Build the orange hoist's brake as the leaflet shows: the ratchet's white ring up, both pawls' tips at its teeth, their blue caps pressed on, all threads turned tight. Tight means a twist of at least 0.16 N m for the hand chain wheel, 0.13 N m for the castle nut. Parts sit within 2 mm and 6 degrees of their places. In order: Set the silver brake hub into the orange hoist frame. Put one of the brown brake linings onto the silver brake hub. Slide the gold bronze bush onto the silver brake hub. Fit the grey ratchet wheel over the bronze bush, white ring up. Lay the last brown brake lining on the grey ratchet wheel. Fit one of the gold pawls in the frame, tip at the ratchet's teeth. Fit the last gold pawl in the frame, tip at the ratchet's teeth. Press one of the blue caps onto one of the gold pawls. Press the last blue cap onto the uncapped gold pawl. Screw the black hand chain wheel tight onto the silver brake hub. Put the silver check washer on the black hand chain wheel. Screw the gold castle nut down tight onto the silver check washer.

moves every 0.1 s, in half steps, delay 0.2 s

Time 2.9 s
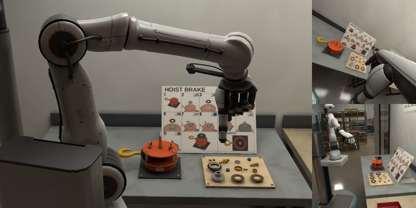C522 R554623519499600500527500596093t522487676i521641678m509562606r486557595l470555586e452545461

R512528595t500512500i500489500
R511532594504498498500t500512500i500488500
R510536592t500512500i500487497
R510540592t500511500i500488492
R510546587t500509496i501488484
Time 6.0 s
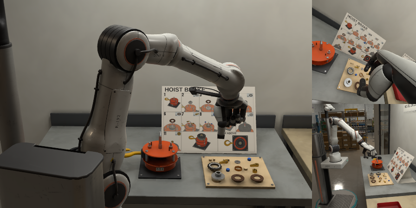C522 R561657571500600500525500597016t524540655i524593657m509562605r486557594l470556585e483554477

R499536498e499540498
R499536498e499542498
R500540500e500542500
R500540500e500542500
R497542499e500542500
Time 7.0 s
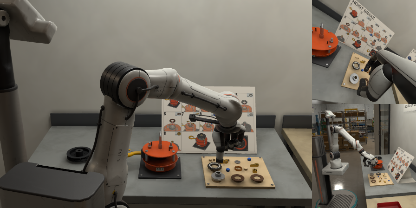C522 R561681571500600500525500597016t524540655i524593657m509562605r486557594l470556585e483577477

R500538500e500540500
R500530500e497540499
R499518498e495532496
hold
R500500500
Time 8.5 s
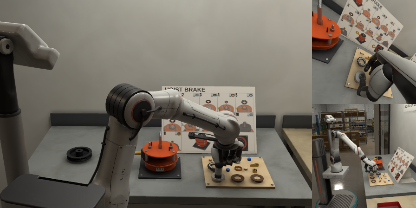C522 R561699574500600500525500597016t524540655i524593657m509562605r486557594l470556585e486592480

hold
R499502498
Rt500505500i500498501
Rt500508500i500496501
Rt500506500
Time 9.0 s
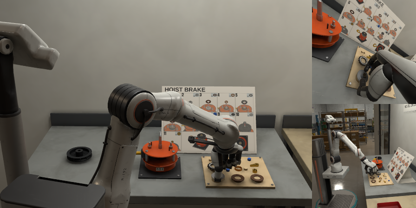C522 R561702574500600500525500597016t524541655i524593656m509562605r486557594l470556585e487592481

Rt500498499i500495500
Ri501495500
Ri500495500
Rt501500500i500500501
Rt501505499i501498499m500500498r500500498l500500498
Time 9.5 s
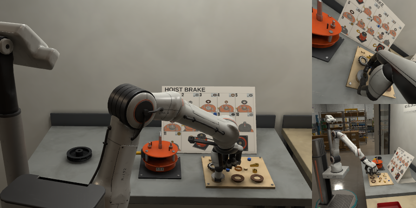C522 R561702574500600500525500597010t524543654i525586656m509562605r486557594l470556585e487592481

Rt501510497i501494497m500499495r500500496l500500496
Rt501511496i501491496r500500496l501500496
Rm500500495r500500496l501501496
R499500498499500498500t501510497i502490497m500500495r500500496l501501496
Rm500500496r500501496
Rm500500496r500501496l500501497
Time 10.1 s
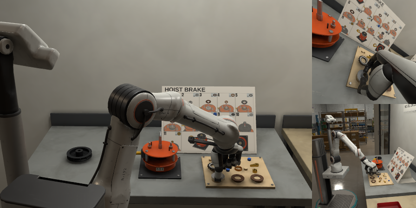C522 R561702574500600500525500597006t525545654i525585655m509561599r486557589l470556580e487592481

Ri501491496m500500496r500501496l500501497
R497498499m500500496r500501496l500501497
R496484500t501511496m500501497r499501497l500501497
R488466504
R472444515500498500500m500502498r499502498l500501499
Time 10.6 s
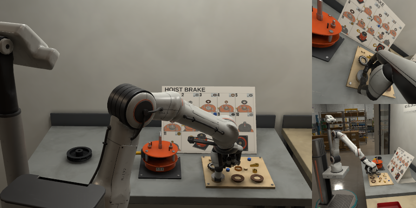C522 R561702574500600500525500597006t524545654i525584656m509561592r486558583l470558575e486592481

R450430524500496500500
R434430530500496500500
R424436536500496500500r500502499
R421440539
R419440540501496502500
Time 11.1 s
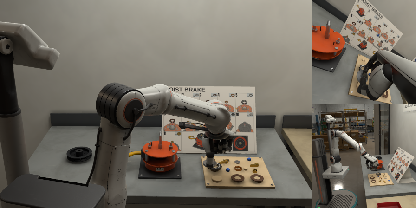C522 R551688579501600500524500597007t524546654i525585656m509564589r485560580l469559573e479590476

R420440537
R420440537501496502500
R422442537499494503500
R421444539
R419448540501496502500
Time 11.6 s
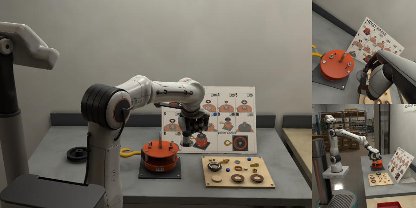C522 R529672590501600500521500598007t524546654i525585656m509564589r486561580l469559572e471588471

R420456537
R434484530501496502500
R455510522
R478514509
hold
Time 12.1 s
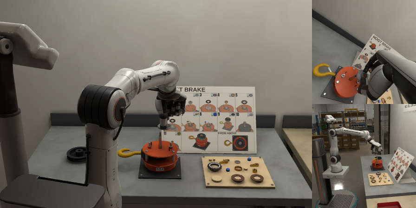C522 R508661600501600500517500598007t524546654i525585656m509564589r486561580l469559572e469588471

hold
hold
hold
hold
R501506497500504500500
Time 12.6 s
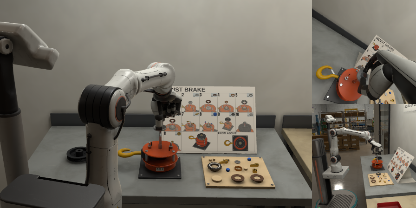C522 R506663602500600500517500599007t524546654i525585656m509564589r486561580l469559572e469588471

R502516495500506500500
R500530496
R500540496
R501548497
R501548497
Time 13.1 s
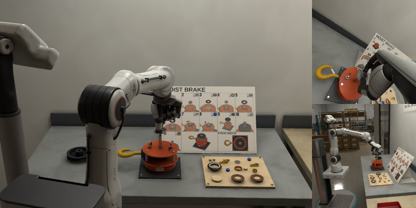C522 R506666601500600500519500598007t524546654i525585656m509564589r486561580l469559572e469588471

R499544498
R500536500
R502526499
R501518497
R499516498
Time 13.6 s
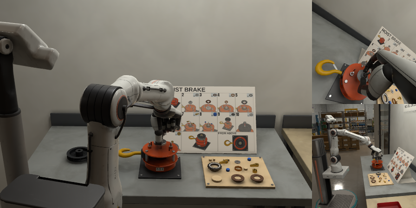C522 R506679601500600499519500598007t524546654i525585656m509564589r486561580l469559572e470589474

R499516498t502508497i501493497
R501510497t501503499i501498499
R499504498500502500500t500499500i500501500
R499500498t500499500
Rt500498500i500501500
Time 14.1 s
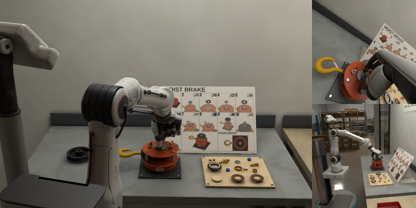C522 R506684601500600500519500598008t524545654i525585656m509564589r486561580l469559572e471589475

Rt500498500i500502500
Rt500497500i500503500
Rt500498500i499503500
Rt500500499i499501500
Rt500501500
hold
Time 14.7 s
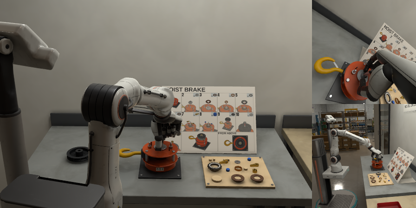C522 R506684601500600500520500598014t524541655i525589656m509564589r486561580l469559572e471589475

hold
R503484496r501500500l499500500
R512468493t500498500i500503500m500499502r501499501l500499501
R541462483t499492500i499509500m500499508r501496504l501497504
R570472470t499490501i499512501m500499508r499497509l502496506
R589488462i499508501m500500509r499498508l501498507
R595502461500498500500m500499508
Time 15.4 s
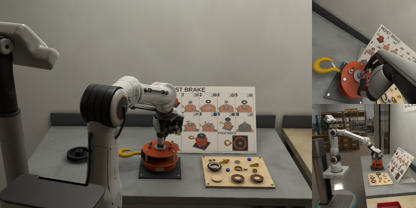C522 R510679599500600500520500598018t524539655i524593656m509563592r487559581l469558574e470589473

R595512461m500499506r500500503
R595514461m500500504r500500503l501500503
R595516461r500500503
R595518461r500500503l501500503
R592518461
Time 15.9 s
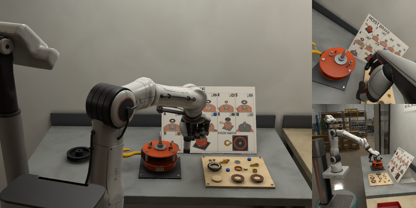C522 R535680589499600500519500598029t523531656i523601657m509562605r486557591l469556582e475589475

R594518460l500500501
R595518461
R591520463499500498500
R590526461
R583532465
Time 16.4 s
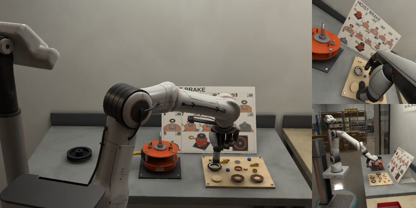C522 R561685579499600500519500598029t523532656i523601657m509562605r486557594l470555585e485591480

R560542473
R531544486
R512528493
R501508497
hold
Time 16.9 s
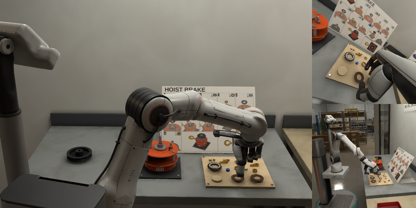C522 R580695571499600500519500598029t523532656i523601657m509562605r486557594l470555585e498596484

hold
hold
hold
R496514505
R494530510
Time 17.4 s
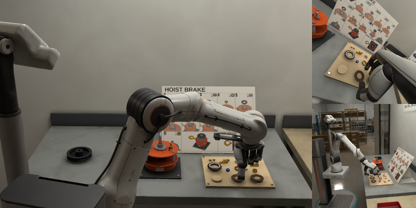C522 R580696571500600500519500598029t523532656i523601657m509562605r486557594l470555585e498596484

R493536508
R497526504
R499512498
R499502498
hold
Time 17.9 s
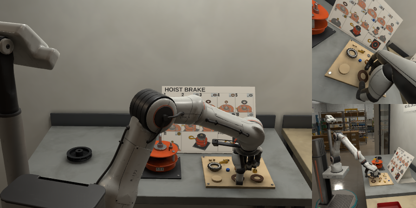C522 R579703573500600500519500598029t523532656i523601657m509562605r486557594l470555585e500597486

Rt500502499i500498499
Rt501504499i501496499
Rt501504499
Rt501505500i501495500
Rt500501500i499499500
Rt500503499i500498499m500500498r500500499l500500499
Rt500506498i500496498m500499495r500500496l501500496
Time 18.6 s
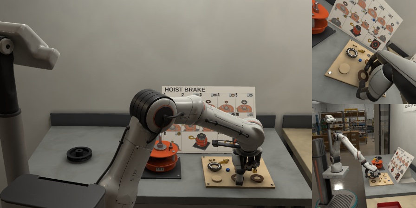C522 R580703573500600500519500598024t524535655i524597656m509562605r486557594l470555585e500597486

Ri501494498l501501496
Rm500500495r500500496l501501496
Rt501507498m500500495r500500496l501501496
Rm500500496r500500496
Rm500500496r500501496l500501497
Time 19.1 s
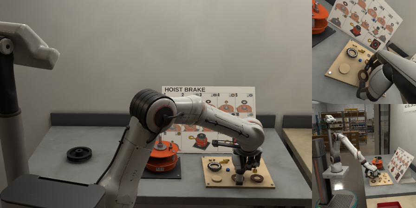C522 R580703573500600500519500598023t524535655i524598656m509561600r486557589l470556580e500597486

Rt500507498m500500496r500501496l500501497
R497496499m500500496r500501496l500501497
R496482500500498500500m500501496r499501496l500501497
R488464504
R464446512500496500500m500502498r499502498l500501498
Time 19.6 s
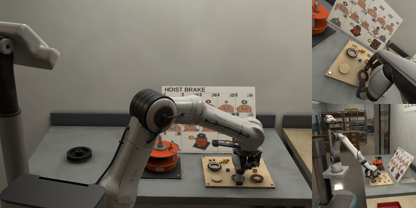C522 R579703573500600500519500598023t524535655i524598656m509562593r486558583l470558575e500597486

R437436522500492500500
R420440529500492500500
R412448530500492500500
R409454532500490500500
R409452534499490503500
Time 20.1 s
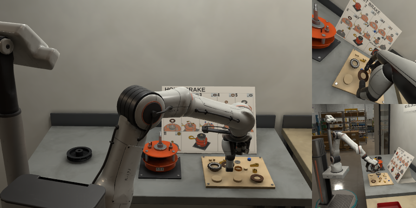C522 R567690577500600500514500599024t524535655i524598656m509564589r485560580l469559572e491593483

R409452534499492503500
R407452533501492502500
R407454533501490502500
R410454531501490502500
R409454534501492502500
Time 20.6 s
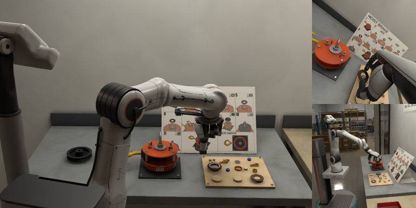C522 R542677587501600500506500600024t524535655i524598656m509564589r485560580l469559572e479590478

R407454533499492503500
R409458532499492503500
R413464532501492502500
R427490525501492502500
R448512518501494502500
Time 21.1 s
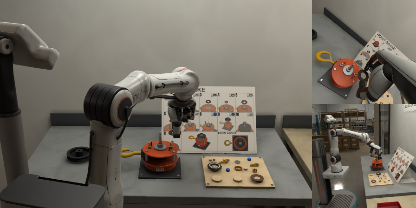C522 R517665596501600500498500600024t524535655i524598656m509564589r485560580l469559572e472589474

R477512508
R494504501
hold
hold
hold
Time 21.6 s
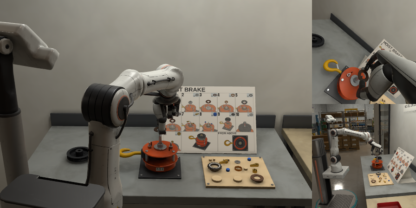C522 R505665601501600500494500600024t524535655i524598656m509564589r485560580l469559572e471589474

hold
R501504497
R502512499
R502528499
R500542500
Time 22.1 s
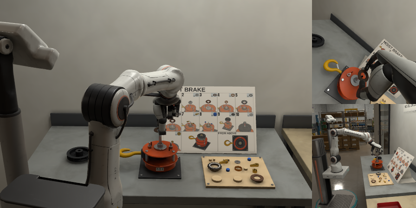C522 R505666601500600500494500600024t524535655i524598656m509564589r485560580l469559572e471589474

R499554498
R499554498
R501544497
R501530497
R501520497
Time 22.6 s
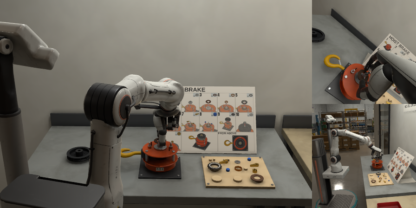C522 R505679601500600500494500600024t524535655i524598656m509564589r485560580l469559572e472589476

R499518498t500505498i501495498r500501499
R500510500t500502499i500498499r500501500
R499502498t500499500i500501500r500499500
Rt500499500i500502500r500499500
Rt500497500i500503500
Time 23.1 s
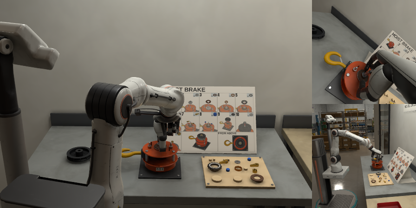C522 R506684601500600500494500600025t523535655i524598656m509564589r486561580l469559572e473589478

Rt500497500i500503500
hold
hold
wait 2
R501482497
R510466497t501506500i500497500m500498517r501498514l501496513
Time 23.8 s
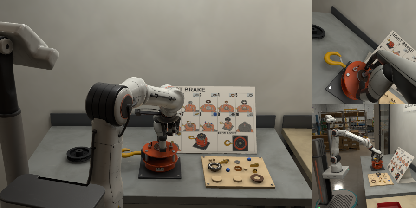C522 R506684601500600500494500600029t523532655i524601656m509564589r486560580l469559572e473589478

R540464495i500495500
R571480490i500495500
R593496487t500500499i500499500m500500502r499500503
R601510485t500503499i501498499m500500498r499500499l500501498
R603516484t499498500i500499500m499500500r499500500l501500500
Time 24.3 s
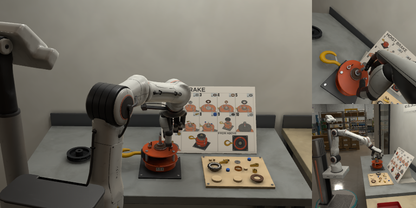C522 R514678600500600500494500600021t524538655i524597656m509562605r487557593l470555584e474589478

R603518484t500501500i500497500m500500499r500500499l501500500
R603518484i500499500m500500501r500500501l500500501
R603518486501498497500t500502500i500498500r500499500
R602516487t500500501i500501500r500500501
R603516484
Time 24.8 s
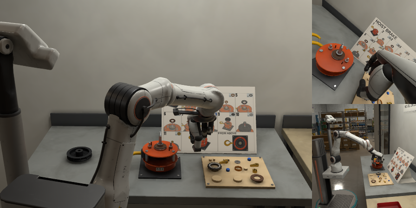C522 R542682596499600500494500600019t524538654i524595656m509562604r486557593l470555584e485593486

R600518484t500499500
R601518485
R599524486i500499500
R592532486
R562544490
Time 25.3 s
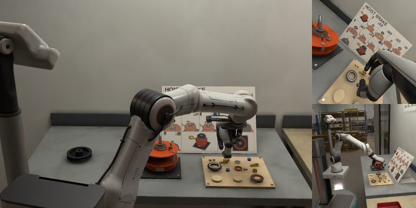C522 R570687593500600500492500600019t524538655i524595656m509562605r486557594l469556585e502601494

R536546495
R512528498499500498500
hold
hold
R497498499
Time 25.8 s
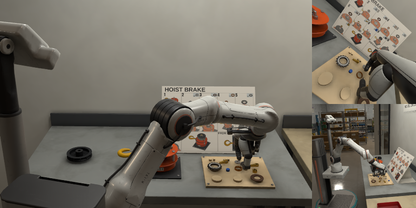C522 R586698591499600500492500600019t524538655i524595656m509562605r486557594l469556585e513609498

hold
hold
hold
R497498499
hold
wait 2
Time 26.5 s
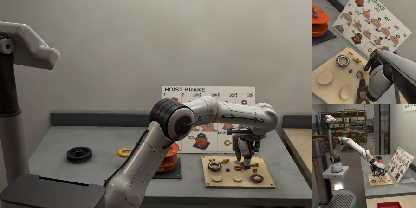C522 R586698591500600500492500600019t524538655i524595656m509562605r486557594l469556585e513609498

R493512508
R489528517
R490534515
R496528505502500499500
R497514499
hold
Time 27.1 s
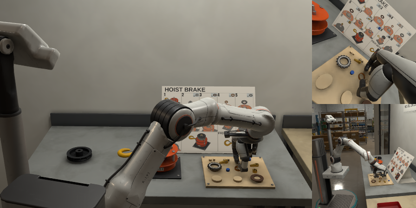C522 R584703594500600499492501600019t524538655i524595656m509562605r486557594l469556585e513610500

hold
Rt500503500i500497500
Rt500505500i500495500
hold
Rt500503500i500495500
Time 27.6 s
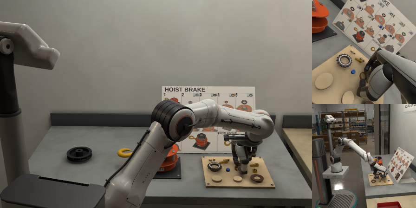C522 R584705594500600500492500600017t524540655i524593656m509562605r486557594l469556585e514610500

Ri500495500
Rt500502500i500495500
Rt500498500i500499500
Rt500501499i500498499m500500499r500500499l501500499
Rt501502498i501497498m500500496r500500496l501501496
Rt501504499i501495498m500500495r500500496
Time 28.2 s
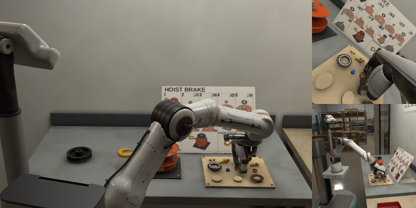C522 R584705594500600500492500600011t524543655i525588657m509562605r486557594l469556585e514610500

Rt501505499m500500495r500500496l501500496
Rm500500495r500500496l500501497
Rt500506498i501494498m500500496r500500496l500501497
Rt500507498m500500496r500501496l500501497
Ri501493497m500500496r500501496l500501497
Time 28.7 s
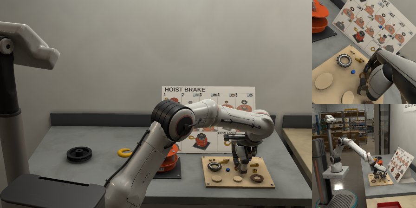C522 R584705594500600500492500600010t525543655i525587657m509562598r486557588l470557579e514610500

R497496499m500500496r500501496l500501497
R495482498m500501496r499501496l500501497
R486462499
R461444503t501507497m500502498r499502498l500501498
R435434505500498500500
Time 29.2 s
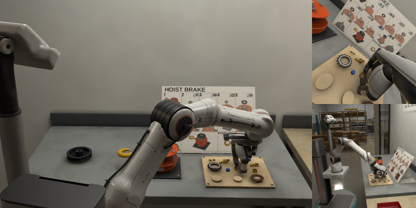C522 R584704594500600500492500600011t524543655i525587657m509562591r486558582l469559574e513610500

R413436507
R405442509
R403450508498498501500r500501499
R403448508
R404448507
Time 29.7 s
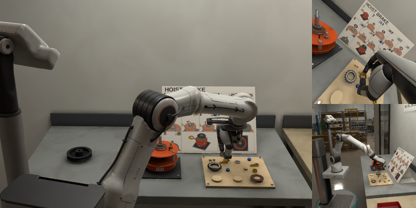C522 R566688595501600501492499600012t524543655i525587657m509564589r485560580l469560572e500600494

R403448508501498502500
R400450507
R404450507
R403448508499498503500
R404450507
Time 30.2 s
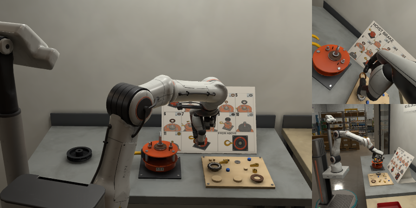C522 R539675598501600501491499600012t524543655i525587657m509564589r486561579l469560572e484592485

R403454508498498501500
R403460508
R421486505501498502500
R445510502
R473514501
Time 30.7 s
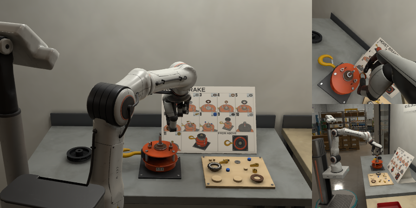C522 R513662601501600500490500599012t524543655i525587657m509564589r486561579l469560572e473589477

R491504500t500506497i501495498r500501500
Rt500507497i501494498
Rt500505498i501496499
Ri501495498
Rm500500501r500500501l501499501
